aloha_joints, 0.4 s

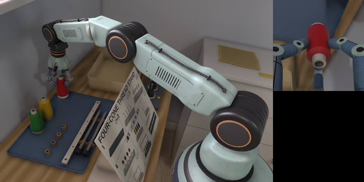R joints 21 65 39 0 66 -6, 661 -264 135, 6 -7 -100, 97 -25 8, 39, tips 0 -27 146, 24 14 146, -23 13 146. Torso joints 305. Base. Camera 185 462 751, 13 -78 -61, -96 -24 10
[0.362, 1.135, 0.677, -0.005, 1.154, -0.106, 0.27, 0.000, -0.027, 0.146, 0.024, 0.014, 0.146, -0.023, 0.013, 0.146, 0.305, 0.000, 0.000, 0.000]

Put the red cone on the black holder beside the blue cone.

[0.501, 0.918, 1.045, 0.014, 1.018, -0.098, 0.17, 0.000, -0.017, 0.143, 0.012, 0.005, 0.141, -0.010, 0.006, 0.140, 0.305, 0.000, 0.000, 0.000]
